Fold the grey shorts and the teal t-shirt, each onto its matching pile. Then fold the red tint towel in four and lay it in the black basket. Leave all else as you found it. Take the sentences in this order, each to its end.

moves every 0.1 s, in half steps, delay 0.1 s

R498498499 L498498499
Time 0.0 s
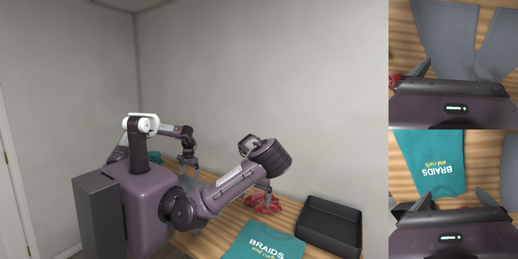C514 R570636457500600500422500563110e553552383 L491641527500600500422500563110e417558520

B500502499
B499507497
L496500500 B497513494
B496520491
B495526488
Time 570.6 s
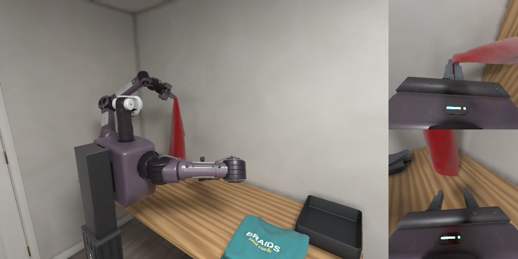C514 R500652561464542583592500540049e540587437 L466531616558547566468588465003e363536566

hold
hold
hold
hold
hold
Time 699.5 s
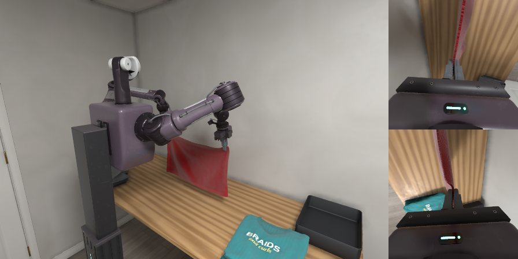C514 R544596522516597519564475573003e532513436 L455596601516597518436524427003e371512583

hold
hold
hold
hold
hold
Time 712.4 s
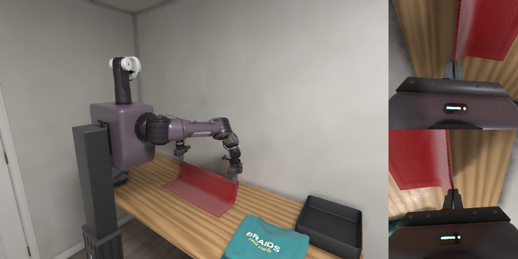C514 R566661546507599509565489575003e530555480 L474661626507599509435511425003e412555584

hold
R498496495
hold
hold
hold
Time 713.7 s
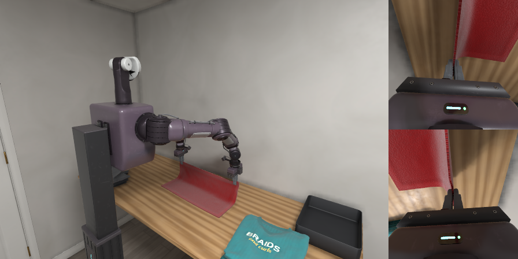C514 R565663545508599508565489575003e530555480 L474663625507599508435511425003e413555584

R474498471504502497500 L479498480504502497500
R474500471504502497500 L477498479
R476500472 L479500480501502498500
R478500473502502496500 L481502479504502497500
R477502475504502496500 L481502479504502496500
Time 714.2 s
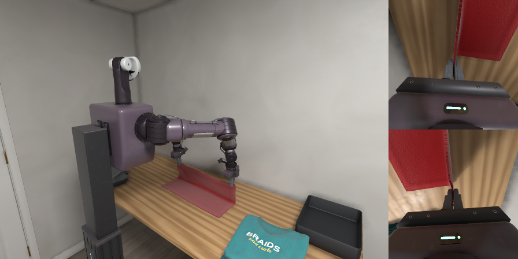C514 R559663539510599511566485573003e535553469 L470663620510599511434514427003e404553588

R478504473504502496500 L479500480504502496500
R478504473504500496500 L479502480504500496500
R478504473505500494500 L479506479507500495500
R478506473505500494500 L479508479507500495500
R479508474505500494500 L479508479507500495500
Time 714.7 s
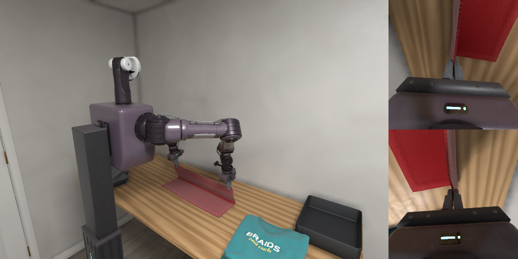C514 R554664532514598515566479572003e538552460 L465664615514598515434520428003e395552590

R479510474505500494500 L479508480508500493500e469512504
R479512476508500493500 L479510480508500493500e467518504
R479512476508500493500 L479510480508500493500e472516502
R480512477508500493500e502520470 L481512479508500493500e478514500
R482514478509500491500e500524469 L481514479509500491500
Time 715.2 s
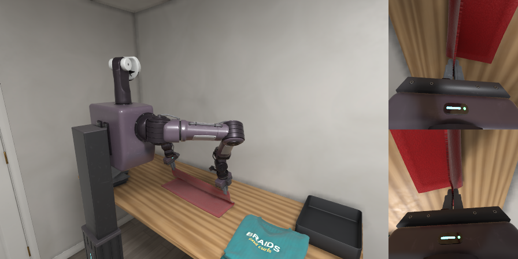C514 R547668525520596522565470570003e539553452 L459668609520595522435530430003e386554592

R483516476510502489500 L480516481509500491500
R482516478510502489500 L482516482509500491500
R483520480509500491500 L481518484509500491500
R483520480509500491500 L483520485511500492500
R485520481509500491500 L483520485511500492500
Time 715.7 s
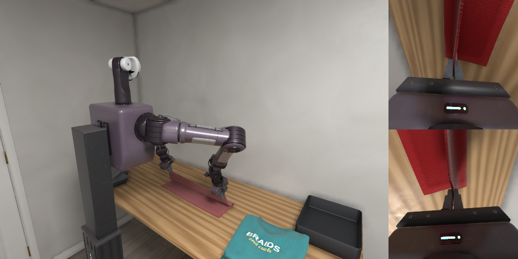C514 R543672520527592529563460567003e539557444 L455672604527592529438539432003e379557591

R486520479509500491500 L484520483509500491500
R487520482509500491500 L485520486509500491500
R487520482509500491500e495524488 L487520487512500490500e487524496
R487520485510500489500e492528485 L486520488512500490500e480528495
R489520486510500489500e494526490 L487520489509500491500e486526493
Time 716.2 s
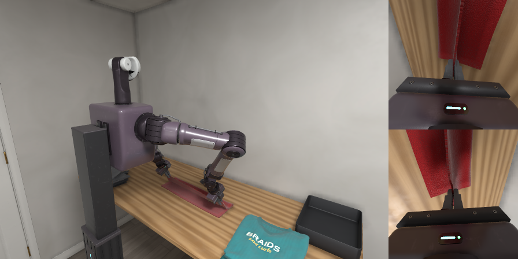C514 R539678515533587536559451564003e538562440 L452678599533587536441549436003e376562590

R489520486509500491500 L489518490509500491500
R490518488509500491500 L489518490511500492500
R492516489510500489500 L491516491511500492500
R494516490510500489500 L490516493510500489500
R494514490509500491500 L492512494510500489500
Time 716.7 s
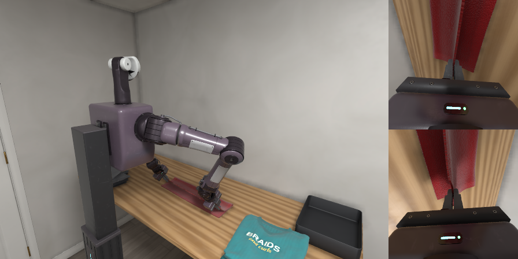C514 R536684512541580544554440559003e537567439 L448684596540580544445560441003e374568589

R493508492508500493500 L492508494508500493500
R496504494505500494500 L494504495507500495500
L496502498
R499500497
R499500497501500498500
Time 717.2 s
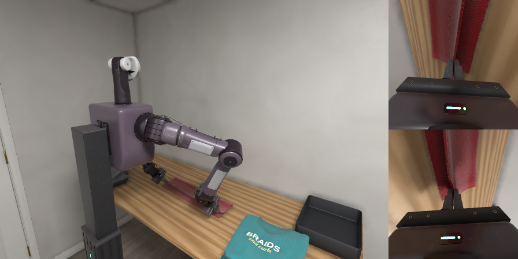C514 R534686510545575548551434555003e536571440 L447686594545575549449566445003e376571588

hold
hold
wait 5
R500498500501500498510 L498498499500500500510
R502498501503502499513 L500498500500500500513
R504498502 L501498503501500498500
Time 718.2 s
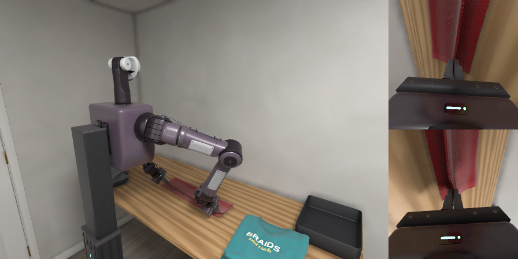C514 R534686510545575549550434555003e536571441 L447686594545575549449566445003e376571588

R503498504501500498514 L502498501501500498519
R499496502 L499496497
R496494498 L497494496
R491490491 L491492491
R485488486 L486490484
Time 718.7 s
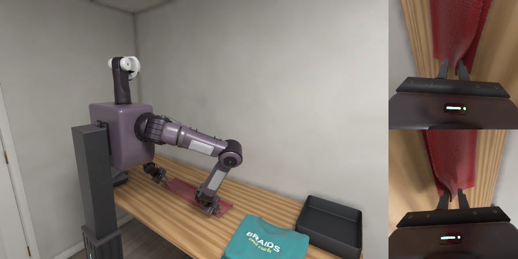C514 R535686511546574549550433554021e536571441 L447686595545575549449566445022e375570588

R480486481 L481486479
R479484479 L481482479
R483482480 L483480480
R486480484501502503500 L484480483500498500500
R487476487501510512500 L487476487493494501500
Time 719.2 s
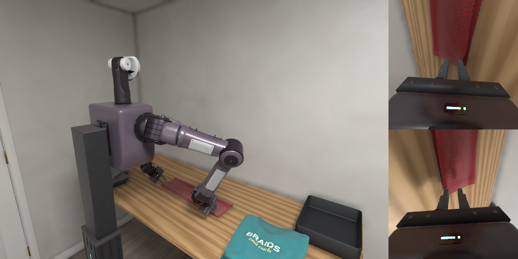C514 R531682506546574549550433554021e537569438 L443682590545575549449566445022e372568589

R488472487500516518500 L488472487487490504500
R489464490499518520500e496478449 L490464488484488505500
R489458490498518521500e491480437 L489460490484488505500
R490456488498518521500 L489456490485488504500
R492456489499518520500 L489456490485488504500
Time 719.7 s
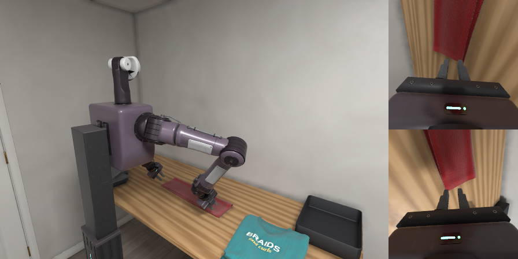C514 R528673503540581543567443547021e536563425 L440673587539581543453558433022e363562588

R492464494499514515500 L492464494487490504500
R494476495499510511500 L494476495491492504500
R497488496499506506500 L497488496495496502500
hold
hold
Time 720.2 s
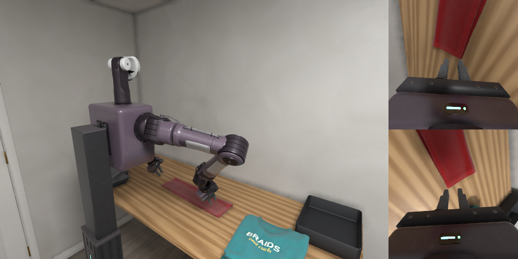C514 R526665501534586538579453538021e535559418 L439665585533587538457549424022e357559588

hold
hold
R495496502503508504500 L500496500500496500500
R489490508504516506503 L503490499497492501503
R485486513504522511500 L507486499495490502500
R483482516506530514505 L511484501495486502505
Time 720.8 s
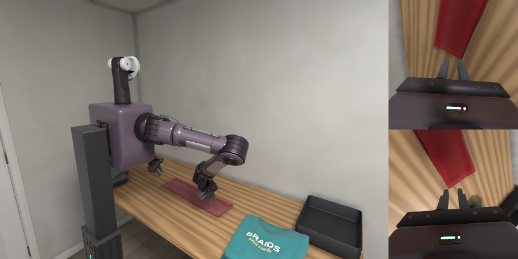C514 R525664502534587537583454533021e535559419 L439664585532587538460548422022e358559588

R481480520506534514500 L510482503495484502500
R479480519506532514500 L509480500495484502507
R478480518506532514500 L509480500494482504500
R479480516506534514504 L510480498494482504500
R479482519506534514500 L509480500493484501500
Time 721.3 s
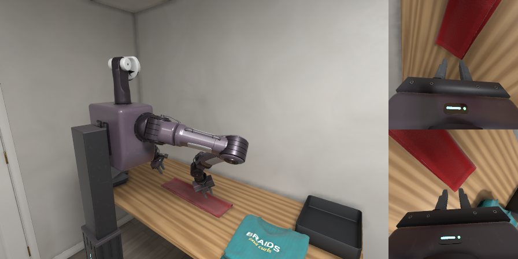C514 R521660507532589532593464507026e537561426 L442660586525589537470544415029e364559589

R479482519506534514500 L509480500493484501504
R479480519506534514500 L509482500495484502500
R479480519506534514504e504506540 L509482500495484502500
R479482519506534514500e505504538 L509482500494482504500
R479482519506534514500e504504536 L512480499494482504504
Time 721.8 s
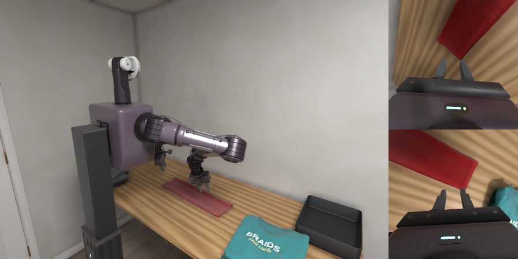C514 R515654513528592528594480471034e538564436 L445654586518592534484537408033e370558591

R479484519508532515500e501504530 L512482499495484502500
R479484519506532514504 L509484500495484502500
R479484519506534514500 L510484498495484502500
R479484519506534514500 L509484500493484501504
R479486519504534513500e499498538 L509486500493484501500
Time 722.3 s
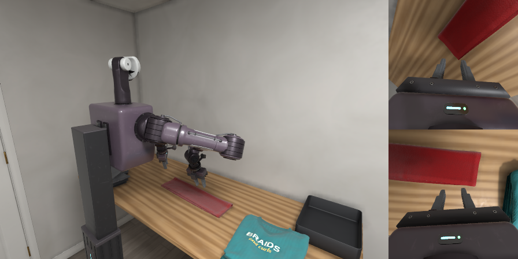C514 R509650519523594525581495442038e538566444 L448650587510595531499531405037e377558591

R479486519504534511504e500484549 L509486500495484502500e529486501
R479486519504534509500e502472555 L510486498494484504500e531478500
R479486519504536511500e499466555 L509486500494484504504e527484500
R480486517502536510500e498464553 L510486498495484502500e527486500
R480486517502536510504e495462551 L509486500495482502500e524484501
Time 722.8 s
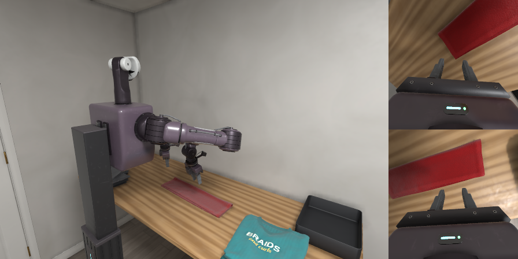C514 R504646524520595522558506419042e537560457 L451646587504597526514525404045e384554592

R479488516504536511500e493460546 L509488500493484501500e523486498
R479488519504534509500e491460545 L512488499493484501504e523486498
R479488519504534509500e488462541 L510488498495484502500e525486499
R479488519504536511504e489474535 L510488498495484502500e524490496
R479490519504536511500e490486529 L510490498493484501500e523488498
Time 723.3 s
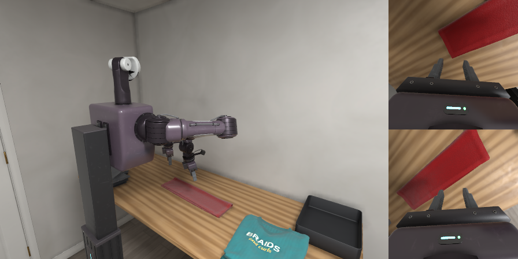C514 R498643530518597518527513404046e535550470 L455643588499598520529520406049e389550591

R479492519504534511500e487482530 L510490498493482501504e522486496
R480492517504534511500e489486526 L510490498495482502500e524488496
R480492517504536509504 L509492500495484502500e523490494
R479492516505536507500 L509494500492484503500e523488494
R479492519504534506500e486488529 L510494498492484503504e527484491
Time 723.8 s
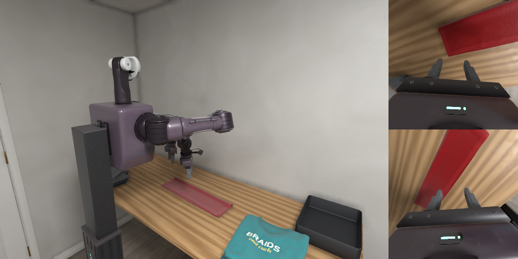C514 R493641535514598516491517402054e532546477 L458641588494599513544514411053e394546591

R479494519504534506500e482484531 L512492499495484502500e526478493
R479494519506536505504e484496528 L512492499495484502500e523480494
R479494516506536505500e482490527 L510494498493484501500e524478492
R480494517506536505500e482486527 L510496498495484502503e525480490
R479494519506536505500e484498523 L509494500495482502500e521492493
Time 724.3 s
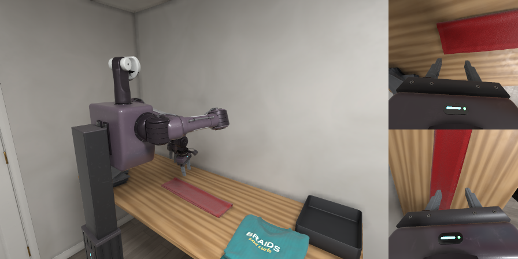C514 R488640540514598515461520410058e527543484 L461640588491599506556510418057e400540589

R479496519505536507504e485506521 L510494498495482502500e519496494
R480496517504536506500e481492524 L510496498493484501500e519500494
R482494518504534504500e478486527 L512494499493484501504
R480496517506534505500 L510494498495484502500
R480498517506536505503 L508496497495484502500
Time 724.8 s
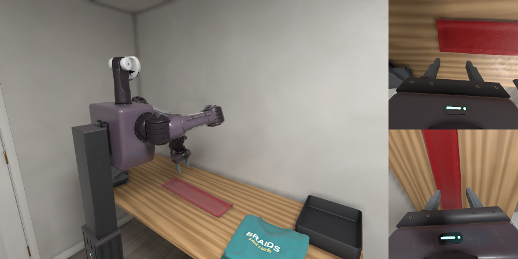C514 R482638547514598515429521433062e522541491 L464639589490599497570505429064e404538588

R481498515506536505500 L510498498495484502500e522498491
R480498517505534507500 L510498498492484503500e522494491
R480498517507534508500e486494515 L512496499493484501500e520500492
R480498517509534509500e487490513 L510500498495484502503
R480498517509534509500e491502509 L508500497495482502500
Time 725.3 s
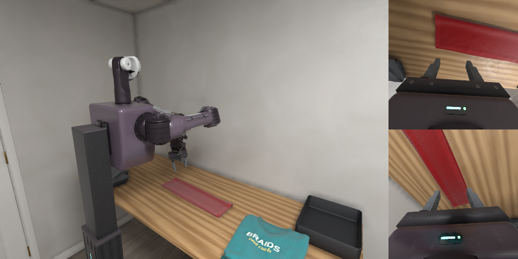C514 R477638552513598516409518462065e518543496 L467638589489599489580503440064e408538586

R480498517508534511500e495514506 L510498498495482502500
R480498517508534511500e495516506 L510498498495484502500
R483498516509534509500 L510498498493484501500
R480500517511534510500 L510498498493484501500
R480500517511534510500 L510498498495484502500e521504490
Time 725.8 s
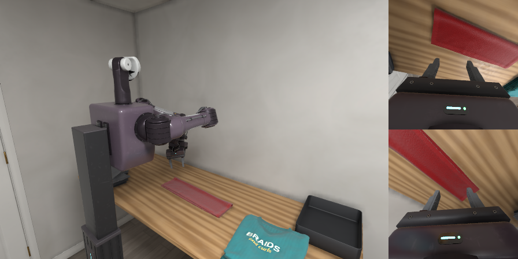C514 R471638557510598520401511495065e516545498 L470638590490598481589501454067e410541585

R481498515509534509500 L511498496495484502500e525502486
R483496516509532509500 L511498496495486502500e524500487
R485498513507526508500 L505498498495488502500e517508493
R489500508504518504500 L505498498497490501500
R495498502504510502500
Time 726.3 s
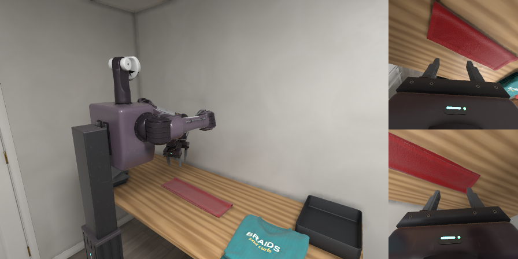C514 R467638562508597525403502524065e514549500 L473638590491596475594500466067e414541584

R498498499
L498498495500500500500
hold
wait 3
R502498496
hold
